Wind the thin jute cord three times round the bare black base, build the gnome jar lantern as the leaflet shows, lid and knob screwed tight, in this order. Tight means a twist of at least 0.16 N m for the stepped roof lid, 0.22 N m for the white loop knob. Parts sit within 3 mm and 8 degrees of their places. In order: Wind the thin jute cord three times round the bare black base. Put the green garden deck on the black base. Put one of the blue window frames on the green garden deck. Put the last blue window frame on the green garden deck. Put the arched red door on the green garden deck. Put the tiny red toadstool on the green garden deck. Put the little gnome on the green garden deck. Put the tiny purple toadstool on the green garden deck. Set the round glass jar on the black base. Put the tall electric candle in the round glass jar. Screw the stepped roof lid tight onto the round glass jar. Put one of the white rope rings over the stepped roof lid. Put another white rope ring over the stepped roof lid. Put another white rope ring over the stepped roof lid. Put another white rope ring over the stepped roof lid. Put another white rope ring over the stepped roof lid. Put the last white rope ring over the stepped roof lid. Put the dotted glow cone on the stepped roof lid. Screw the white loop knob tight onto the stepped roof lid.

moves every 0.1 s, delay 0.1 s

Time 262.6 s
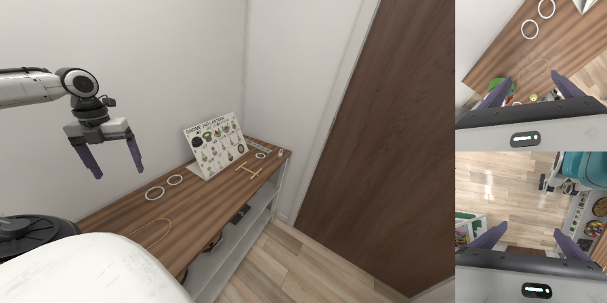C532 R594555220500600500424500565128e606513151 L415579344500600500597500524108e379514278 E540532

hold
L499511508500493500500
L498523517500484500500
L496534525500477500500
L495541530500472500500
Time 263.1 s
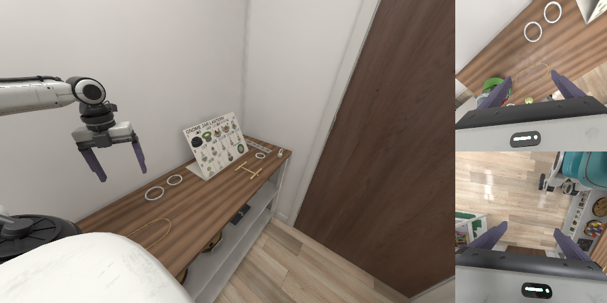C532 R594555220500600500424500565128e606513151 L414586349500600500592500539108e379514281 E540532

L495544532500470500500
L495545533501469500500
L495545534501469501500
L495545534501469501500
L495545534501469500500
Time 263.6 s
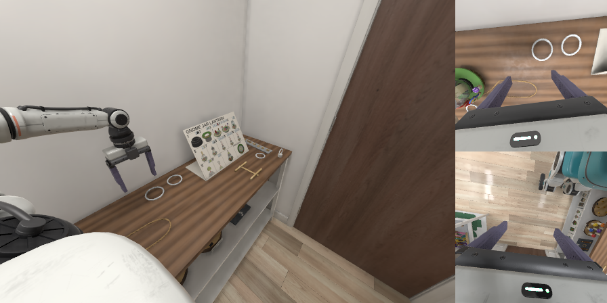C532 R594555220500600500424500565128e606513151 L411610367500600499556501583108e384522298 E540532

L495545533501469500500
L495543531501471501500
L496541528501474501500
L498534519501483501500
L499526510502492501500
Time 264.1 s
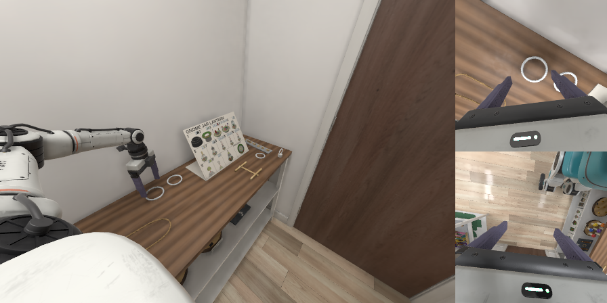C532 R594555220500600500424500565128e606513151 L409634383500600499506501600108e392539314 E540532

L499514504
hold
L500500500500500500500
hold
hold
L501507501
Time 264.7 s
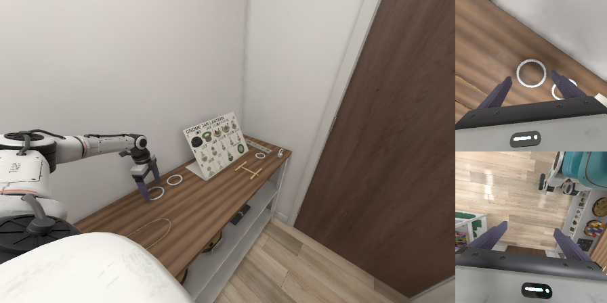C532 R594555220500600500424500565128e606513151 L409639384500600500502500600108e394543316 E540532

L500514501
L500516501
L500513501
L500508500
hold
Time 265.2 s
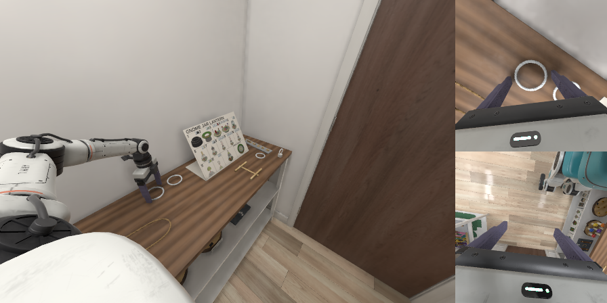C532 R594555220500600500424500565128e607513151 L409645385500600500502500600108e396546318 E540532

L500500500
L500499500500500500460
L500499500500500500460
L500500500500500500460
hold
L500500500500500500460
